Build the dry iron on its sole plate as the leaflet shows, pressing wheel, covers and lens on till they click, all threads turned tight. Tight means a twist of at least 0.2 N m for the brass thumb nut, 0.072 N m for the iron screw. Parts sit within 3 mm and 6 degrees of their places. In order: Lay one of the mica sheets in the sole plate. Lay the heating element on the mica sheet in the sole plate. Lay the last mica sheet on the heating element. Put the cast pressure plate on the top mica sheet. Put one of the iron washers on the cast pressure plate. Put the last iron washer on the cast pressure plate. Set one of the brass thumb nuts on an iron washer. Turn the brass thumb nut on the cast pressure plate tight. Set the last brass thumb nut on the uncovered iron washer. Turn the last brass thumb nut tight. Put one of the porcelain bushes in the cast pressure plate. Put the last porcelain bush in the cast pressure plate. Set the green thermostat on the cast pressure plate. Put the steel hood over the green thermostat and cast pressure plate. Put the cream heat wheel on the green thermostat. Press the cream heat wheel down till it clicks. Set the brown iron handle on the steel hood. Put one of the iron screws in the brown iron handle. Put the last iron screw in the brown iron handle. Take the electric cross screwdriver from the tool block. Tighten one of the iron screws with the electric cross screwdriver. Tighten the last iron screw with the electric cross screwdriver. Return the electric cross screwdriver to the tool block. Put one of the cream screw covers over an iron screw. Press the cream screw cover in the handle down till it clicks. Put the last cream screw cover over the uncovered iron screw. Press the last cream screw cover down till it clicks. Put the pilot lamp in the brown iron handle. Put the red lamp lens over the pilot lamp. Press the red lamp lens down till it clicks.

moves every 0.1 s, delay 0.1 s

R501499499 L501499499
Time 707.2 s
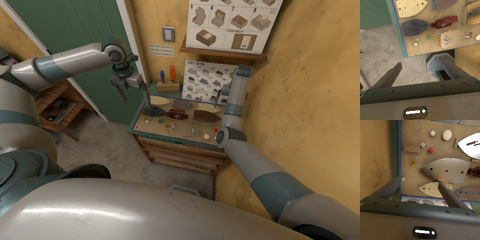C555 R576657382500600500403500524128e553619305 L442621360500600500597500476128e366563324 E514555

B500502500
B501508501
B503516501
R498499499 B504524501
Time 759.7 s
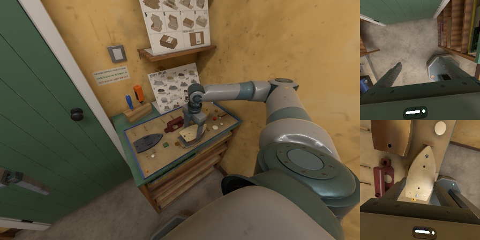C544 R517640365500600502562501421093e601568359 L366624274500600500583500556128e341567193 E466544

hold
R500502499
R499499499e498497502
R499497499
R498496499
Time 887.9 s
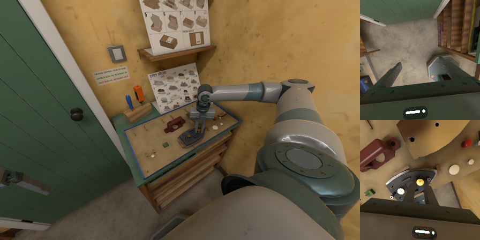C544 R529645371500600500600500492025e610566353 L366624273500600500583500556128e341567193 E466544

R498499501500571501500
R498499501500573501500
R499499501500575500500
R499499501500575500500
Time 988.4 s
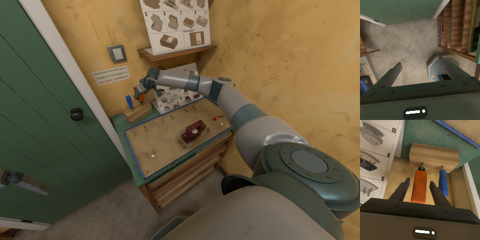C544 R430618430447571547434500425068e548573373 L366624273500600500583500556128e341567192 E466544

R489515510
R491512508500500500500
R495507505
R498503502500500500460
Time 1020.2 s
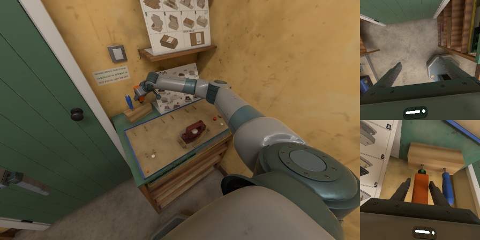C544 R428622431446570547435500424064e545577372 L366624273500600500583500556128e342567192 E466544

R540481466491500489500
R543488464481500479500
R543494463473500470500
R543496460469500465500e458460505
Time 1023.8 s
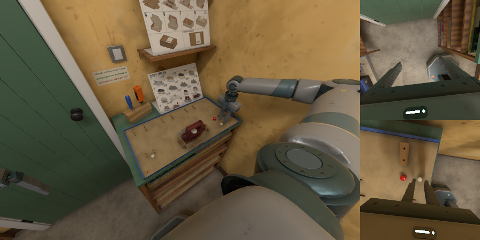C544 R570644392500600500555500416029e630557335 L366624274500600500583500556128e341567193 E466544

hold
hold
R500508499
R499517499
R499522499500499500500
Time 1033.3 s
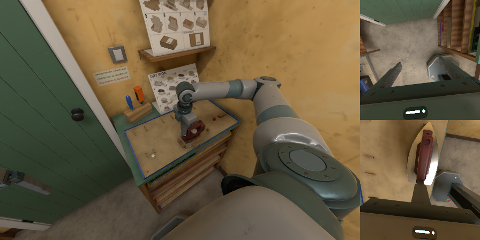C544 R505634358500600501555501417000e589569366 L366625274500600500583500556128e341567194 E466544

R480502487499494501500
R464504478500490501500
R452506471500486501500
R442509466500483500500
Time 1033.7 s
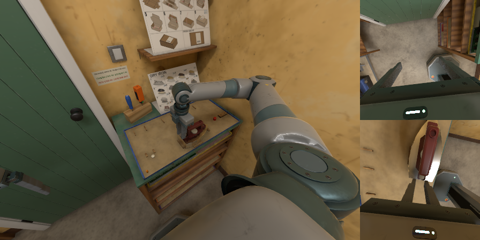C544 R500634354500600500560500420029e583569367 L366624273500600500583500556128e341567193 E466544

R437511464500482500500e421515514
R437511464500482500500e421513510
R440511466500482501500e426510505
R450510470500485501500e437511500
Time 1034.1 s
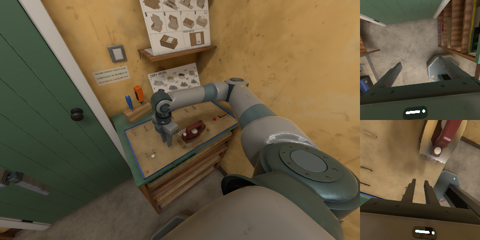C544 R480638343501600500574499433029e559574372 L366624273500600500583500556128e341567193 E466544

R461510476500488501500
R476511485
R488512492500496501500
hold
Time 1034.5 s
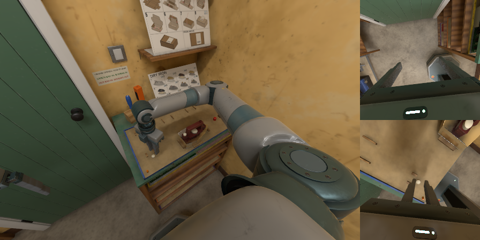C544 R465642334501600500584500445029e541577372 L366624273500600500583500556128e341567193 E466544

R500504499
hold
hold
hold
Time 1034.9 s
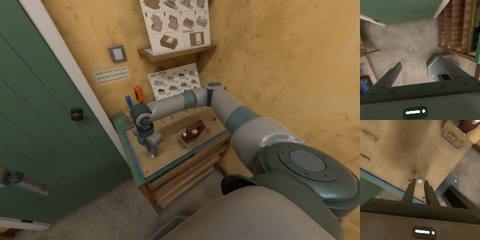C544 R464644334500600500584500446029e540579372 L366624273500600500583500556128e341567193 E466544

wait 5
R501507500
R501514500
R501518500
R501516499
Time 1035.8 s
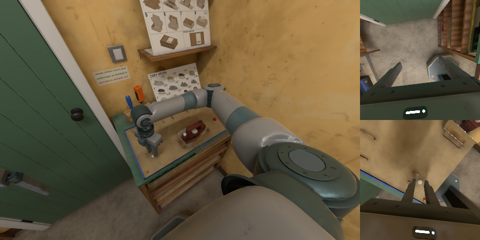C544 R464647334500600500584500446029e540580372 L366624273500600500583500556128e341567193 E466544

R501513499
R501510499
R501507500
R501504500500500500480
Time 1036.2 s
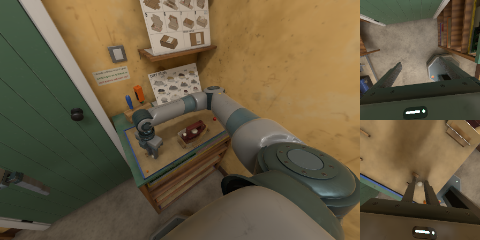C544 R464651334500600500584500446029e540583371 L366624273500600500583500556128e341567193 E466544

R501501500
hold
R501499500
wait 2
R501485500
R501469499
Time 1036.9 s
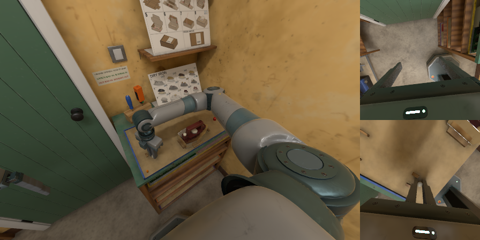C544 R464652334500600500584500446016e540583371 L366624273500600500583500556128e341567193 E466544

R501447499
R501431499
R502420500
R504417501
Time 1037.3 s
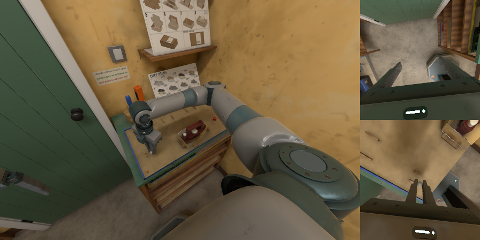C544 R464638334500600500584501446016e539576372 L366624273500600500583500556128e341567193 E466544

R515428507500502499500
R529444515500505499500
R548466527500508500500e556477502
R564483536499510500500
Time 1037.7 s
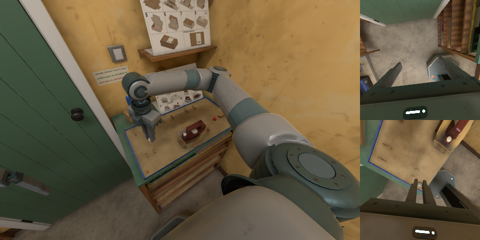C544 R467613336500600501583500445016e541561375 L366624273500600500583500556128e342567193 E466544

R573494542499512500500
R576498544500513500500
R577500544500513499500
R576500544501512499500
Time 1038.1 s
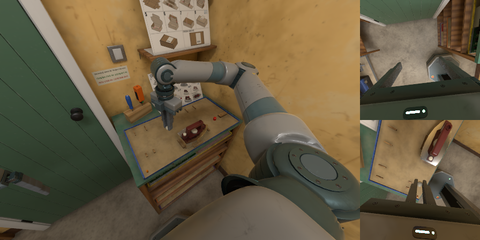C544 R488609349499600500576500434016e569558372 L366624273500600500583500556128e341567193 E466544

R576499544501512499500
R576500544501512499500e575495464
R575501543500513499500e568494462
R570505540500512500500
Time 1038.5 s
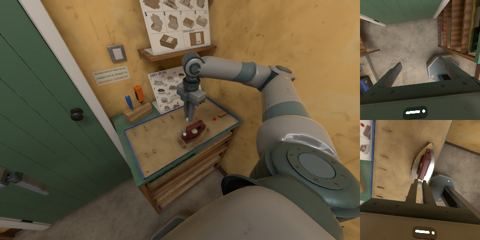C544 R513609364500600500566500424016e597557362 L366624273500600500583500556128e341567193 E466544

R556518532501510500500
R540532522
R522544512501503499500
R510548505
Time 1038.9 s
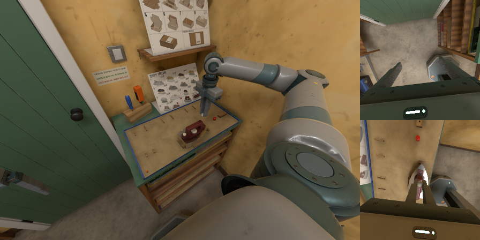C544 R533614376499600500556500417016e614557351 L366624274500600500583500556128e340567193 E466544

R503541501
R501529500
R500515499
hold
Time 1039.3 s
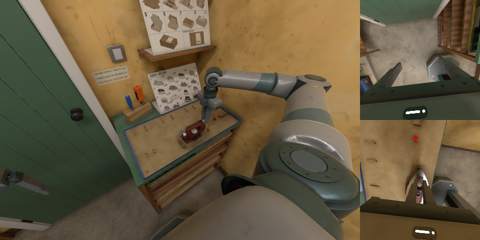C544 R536628377500600500555500417016e616560349 L366624273500600500583500556128e341567193 E466544

hold
hold
hold
hold
R500499499
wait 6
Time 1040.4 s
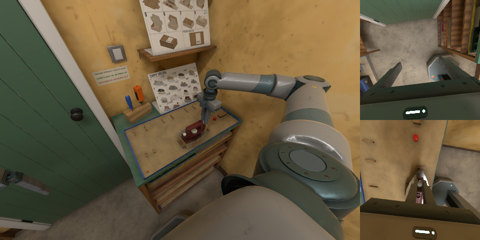C544 R536630377500600500555500417016e616561349 L366624273500600500583500556128e341567193 E466544

hold
R500504499
R500508499
R500510499
R500508499
R500505499
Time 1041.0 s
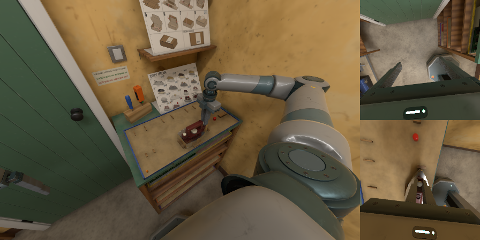C544 R536632377500600500555500417016e616561349 L366624274500600500583500556128e341567193 E466544

R500503499
R500502499
R500502499
R501502499
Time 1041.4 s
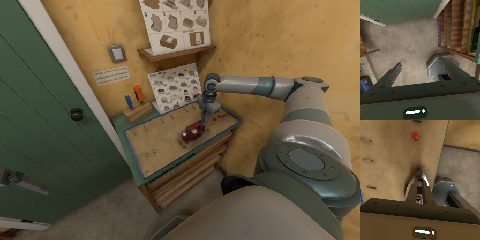C544 R536634377500600500555500417016e616562349 L366624274500600500583500556128e341567193 E466544

R501502499
hold
hold
R500500499
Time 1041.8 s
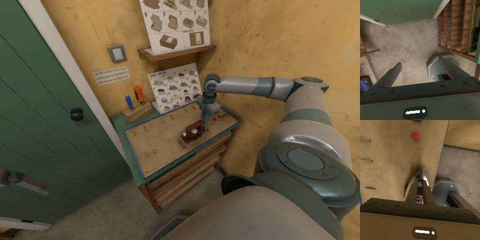C544 R536635377500600500555500417016e616562349 L366624274500600500583500556128e341567193 E466544

hold
R500500499500500500510
R500500499500500500506
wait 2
R500496499
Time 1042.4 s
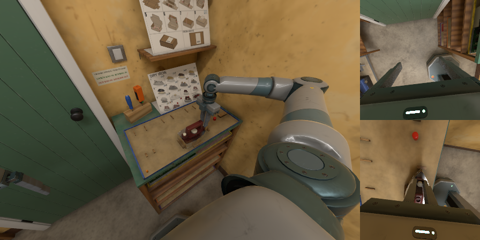C544 R536635377500600500555500417022e616562349 L366624273500600500583500556128e341567193 E466544

R500492499
R500488499
R501487499
R501490499
